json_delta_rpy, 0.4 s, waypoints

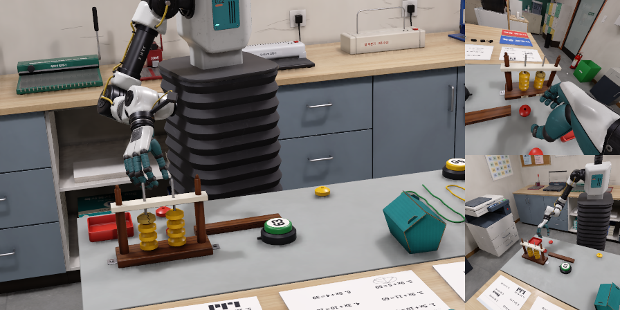R 477 -387 930, 33 25 -91, 69 -72 6, 51, tips 15 15 124, 21 80 125, 4 81 125, -13 79 121, -28 80 109. Base. Camera 2218 -930 1590, -87 37 -32, 41 91 -6

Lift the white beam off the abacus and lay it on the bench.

{"arm": {"position": {"x": 63.4, "y": -22.2, "z": 52.1}, "rotation": {"roll": -7.3, "pitch": 7.3, "yaw": 14.0}, "grip": 0.46, "thumb": {"thumb_x": 0.0, "thumb_y": 4.3, "thumb_z": 0.1}, "index": {"index_x": 0.0, "index_y": -2.9, "index_z": 0.1}, "middle": {"middle_x": 0.0, "middle_y": -2.2, "middle_z": 0.0}, "ring": {"ring_x": 0.0, "ring_y": -2.8, "ring_z": 0.0}, "little": {"little_x": 0.2, "little_y": -1.1, "little_z": 0.0}}, "base": {"forward": 0.0, "left": 0.1, "turn_left": 0.0}}
